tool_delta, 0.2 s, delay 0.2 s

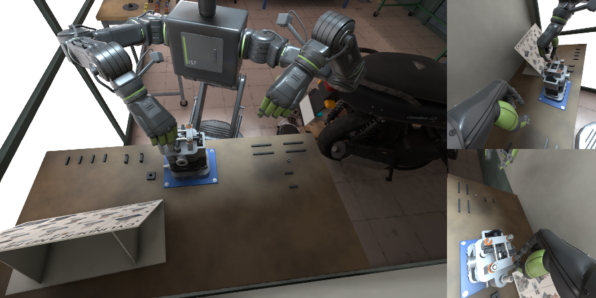R -139 468 342, -1 100 0, 78 1 -62, 4, tips 16 34 125, 16 60 126, 7 45 69, -10 41 62, -21 41 56. L 126 405 399, -22 97 14, 56 1 83, 11, tips 15 -28 125, 15 -65 126, 7 -43 74, -10 -40 66, -22 -39 59. Base. Camera 1498, 3 83 55, 100 -3 0

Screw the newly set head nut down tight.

R500500500500500500501t490500500i510500500m500500499r500500499l500500500 L500500500500500500499t500500500i500500500m500500499r500500500l500500500
